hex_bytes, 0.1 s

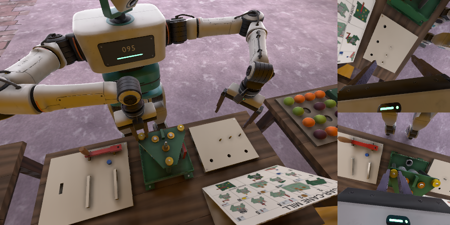R -101 552 281, 0 100 0, 94 0 35, 28. L 300 571 390, 0 100 0, -79 0 61, 128. Base. Camera 760, 1 81 59, 100 -2 0

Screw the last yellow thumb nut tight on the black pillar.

806802800801801AA9FFF800800800800800800006800800800
